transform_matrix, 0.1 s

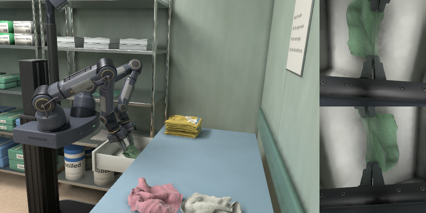R 376 63 787, 40 17 -90, 91 1 41, 2. L 374 171 787, 40 -18 -90, -92 -1 -40, 4. Base. Camera 939 -1290 1409, -25 94 -24, 96 26 3
right matrix: -0.075 0.913 0.400 0.376 0.985 0.006 0.172 0.063 0.155 0.407 -0.900 0.787; gripper: 0.002
left matrix: -0.064 -0.915 0.398 0.374 -0.984 -0.009 -0.180 0.171 0.168 -0.403 -0.900 0.787; gripper: 0.004
base: 0.000 0.000 0.000

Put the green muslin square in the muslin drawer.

right matrix: -0.068 0.931 0.359 0.365 0.986 0.007 0.169 0.063 0.155 0.365 -0.918 0.773; gripper: 0.000
left matrix: -0.056 -0.933 0.355 0.364 -0.984 -0.007 -0.175 0.171 0.166 -0.359 -0.918 0.773; gripper: 0.006
